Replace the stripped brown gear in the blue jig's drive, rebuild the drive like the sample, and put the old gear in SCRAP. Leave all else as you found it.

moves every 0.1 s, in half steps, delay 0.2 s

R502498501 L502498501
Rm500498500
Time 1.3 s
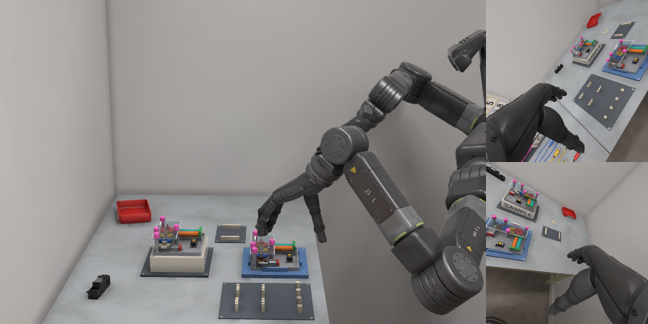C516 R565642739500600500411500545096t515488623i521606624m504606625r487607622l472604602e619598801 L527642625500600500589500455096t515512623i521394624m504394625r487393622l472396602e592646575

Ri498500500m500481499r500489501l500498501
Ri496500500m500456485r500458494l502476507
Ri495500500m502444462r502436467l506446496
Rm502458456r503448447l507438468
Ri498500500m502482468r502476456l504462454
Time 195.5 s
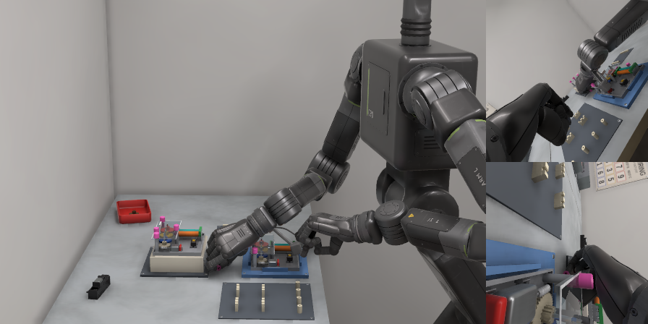C516 R485691694446577534436489424002t518534606i519557608m506544564r490541557l478541552e559652767 L536665655445582517570556456000t521456580i518453624m506456574r490460566l478461559e624627572

R499456502r499502499
R499476502
hold
R497498501500498500500
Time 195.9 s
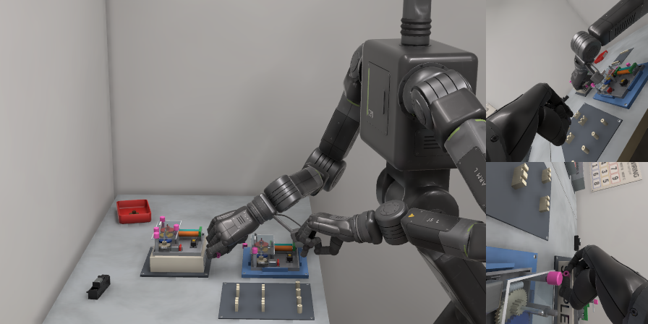C516 R485682694446577534436489424002t518534606i518557608m506545563r490542556l478542551e557651768 L536665655445582517570556456000t521456580i518453624m506456574r490460566l478461559e624627572

hold
hold
R501486516500504500500
R505472539500510500500
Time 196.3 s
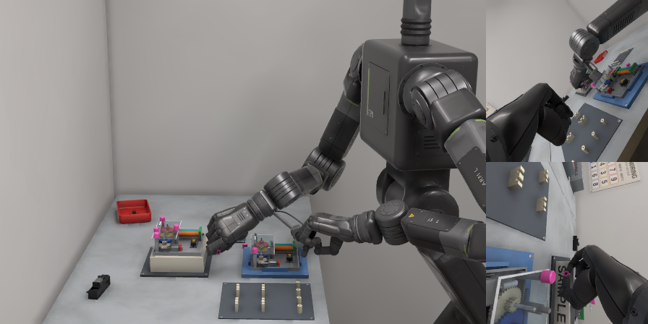C516 R485681694446577534437489423002t518534606i518557608m506545563r490543556l478542551e556651769 L536665655445582517570556456000t521456580i518453624m506456574r490460566l478461559e624627572

R513466570500514500500
R521472597500516500500
R534482611501518498500t500505498i501495498
R543490611500520500500t500506497i501494497e549468583
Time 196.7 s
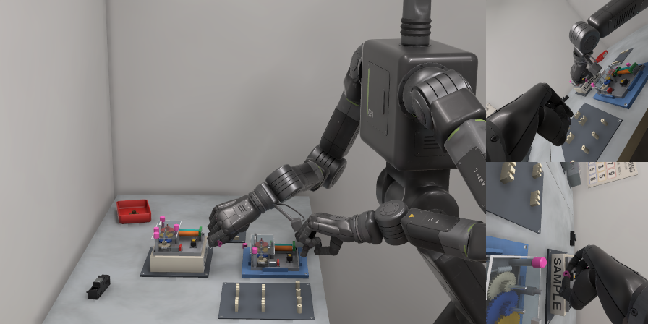C516 R487677701448577537433489427002t518534606i518557608m506545563r489543556l478542551e558650773 L536665655445582517570556456000t521456580i518453624m506456574r490460566l478461559e624627572

R553498605500520500500t500507496i501493496
R563504599500520500500t501508496i502492496
R575510589501520498500t501509495i502491495
R583514582503518499500t501510494i502490494
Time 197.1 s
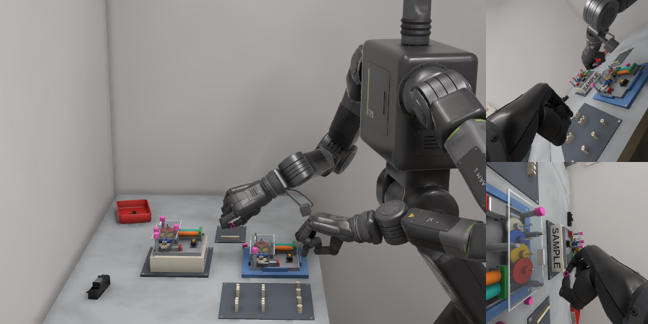C516 R495674723453577542424489436002t517534606i518557608m506545563r489543556l478542551e568643790 L536665655445582517570556456000t521456580i518453624m506456574r490460566l478461559e624627572

R591522568503518499500
R595530559502520501500t501511494i502489494e568460538
R597540544500520500500e564472520
R587546532500518500500
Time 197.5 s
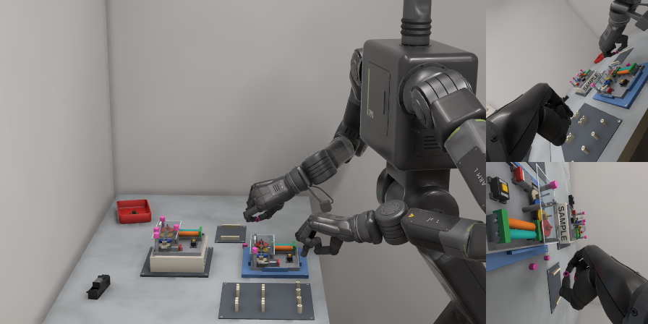C516 R512677740459577548417489446002t517534606i518557608m506545563r489543556l478542551e583635802 L536665655445582517570556456000t521456580i518453624m506456574r490460566l478461559e624627572

R563548518501516498500
R535542507503512499500t501508497i498493496
R512534499t501504498i498495497
R503526499
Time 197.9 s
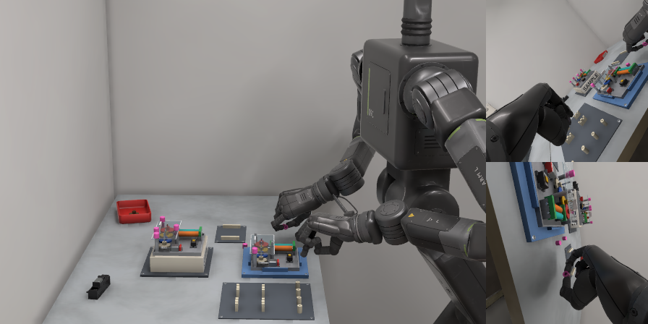C516 R530686747465577553411489456001t516535606i522557608m506545563r489543556l478542551e594631804 L536665655445582517570556456000t521456580i518453624m506456574r490460566l478461559e624627572

R498518499
R497510501t501504498i501496498
R497504501t500501499i500499499
Rt500499500i500501500
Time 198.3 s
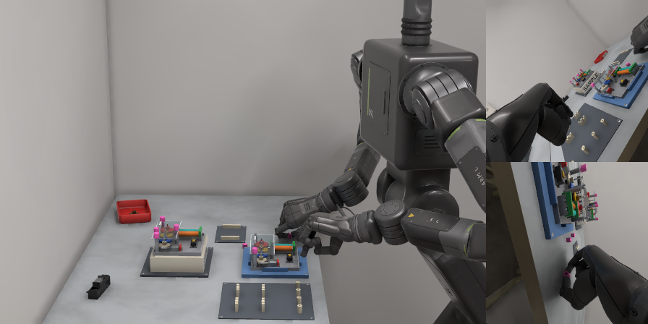C516 R532691747466577554410489459002t517534606i519557608m506545563r489543556l478542551e596633802 L536665655445582517570556456000t521456580i518453624m506456574r490460566l478461559e624627572

Rt500498500i500501500
Rt500497500i500502500
Rt500497501i499502500
Rt500495501i499504500
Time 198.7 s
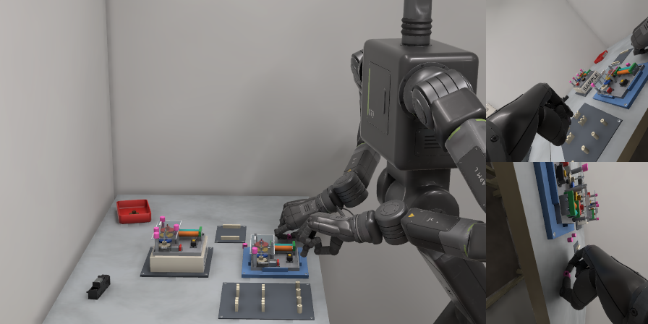C516 R532692747466577554410489459003t517534606i519559608m506545563r489543556l478542551e596633802 L536665655445582517570556456000t521456580i518453624m506456574r490460566l478461559e624627572

Rt500495501
hold
Rt501497501
hold
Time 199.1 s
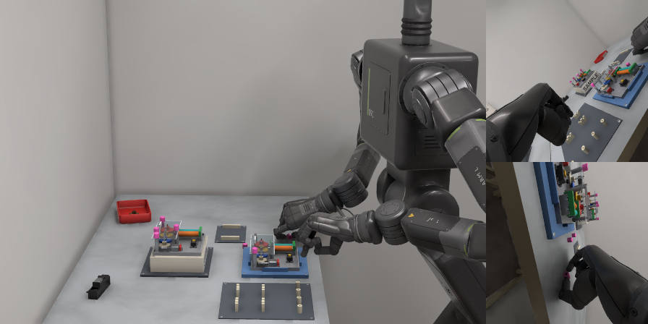C516 R531692747466577554410489459009t516530606i518562608m506545563r489543556l478542551e596633802 L536665655445582517570556456000t521456580i518453624m506456574r490460566l478461559e624627572

Rt501498501
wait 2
R500498500498502499500
R500494500492502498500
R497490501483502493500t501499501
R496490503475502491500t501501500i500501500m500499502r500499501l500499501
